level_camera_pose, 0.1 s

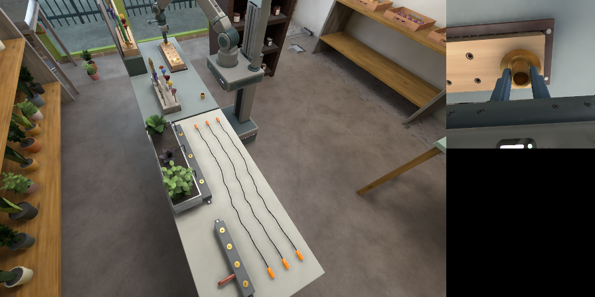R -446 796 1589, 1 100 1, -44 0 90, 28. Base. Camera 873, 3 83 55, 100 -4 0
R388699647501600501456500590028 B500500500

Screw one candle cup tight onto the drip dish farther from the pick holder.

R388699647501600500509500600023
